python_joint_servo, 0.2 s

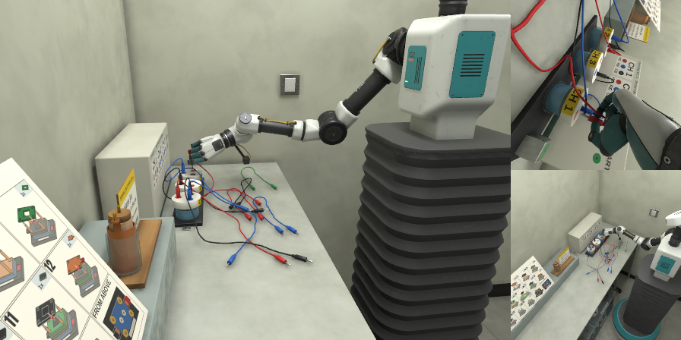R joints 28 19 69 59 -37 -121, 688 -342 116, 86 -32 -39, 35 94 0, 0, tips 17 37 107, 18 56 109, 7 45 62, -10 44 56, -22 42 50. Torso joints 452. Base. Camera 614 935 512, -12 -94 -33, -99 13 0
arm.servo_j([0.495, 0.324, 1.210, 1.030, -0.639, -2.104])
arm.gripper.move(0.000)
arm.move_thumb(0.017, 0.037, 0.107)
arm.move_index(0.018, 0.056, 0.109)
arm.move_middle(0.007, 0.045, 0.062)
arm.move_ring(-0.010, 0.044, 0.056)
arm.move_little(-0.022, 0.042, 0.050)
torso.move(0.452)
base.move(0.000, 0.000, 0.000)

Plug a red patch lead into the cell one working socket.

arm.servo_j([0.479, 0.332, 1.213, 1.096, -0.606, -2.173])
arm.move_thumb(0.020, 0.050, 0.099)
arm.move_index(0.021, 0.043, 0.100)
arm.move_middle(0.007, 0.046, 0.062)
arm.move_ring(-0.010, 0.043, 0.055)
base.move(0.000, 0.000, -0.001)
